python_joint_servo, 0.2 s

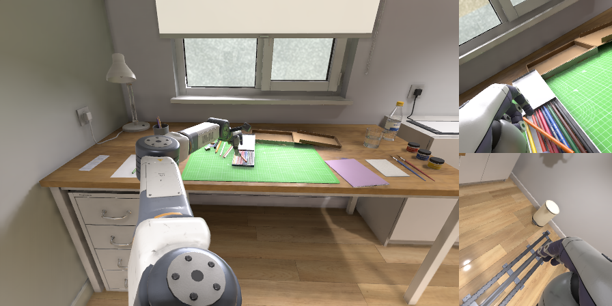R joints 111 26 -73 81 -106 97 -128, 616 -104 300, 0 0 -100, 100 0 0, 96, tips 15 -12 123, 21 106 124, 4 106 125, -13 107 122, -28 104 102. L joints 71 97 -79 51 96 -29 18, 383 915 65, 35 13 -93, -46 -84 -29, 36, tips 16 -11 118, 15 -80 114, 6 -44 74, -10 -41 66, -22 -39 59. Torso joints 467. Base. Head 73 26. Camera 77 88 470, 27 86 -43, 96 -29 0
right.servo_j([1.931, 0.457, -1.282, 1.416, -1.849, 1.685, -2.236])
right.gripper.move(0.096)
right.move_thumb(0.015, -0.012, 0.123)
right.move_index(0.021, 0.106, 0.124)
right.move_middle(0.004, 0.106, 0.125)
right.move_ring(-0.013, 0.107, 0.122)
right.move_little(-0.028, 0.104, 0.102)
left.servo_j([1.235, 1.697, -1.387, 0.884, 1.681, -0.511, 0.313])
left.gripper.move(0.036)
left.move_thumb(0.016, -0.011, 0.118)
left.move_index(0.015, -0.080, 0.114)
left.move_middle(0.006, -0.044, 0.074)
left.move_ring(-0.010, -0.041, 0.066)
left.move_little(-0.022, -0.039, 0.059)
torso.move(0.467)
base.move(0.000, 0.000, 0.000)
head.move(1.272, 0.449)

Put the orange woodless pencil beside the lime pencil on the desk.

left.servo_j([1.246, 1.670, -1.381, 0.845, 1.711, -0.525, 0.083])
left.gripper.move(0.024)
left.move_thumb(0.016, -0.020, 0.106)
left.move_index(0.016, -0.071, 0.108)
left.move_middle(0.006, -0.043, 0.074)
left.move_ring(-0.010, -0.041, 0.065)
left.move_little(-0.021, -0.039, 0.059)
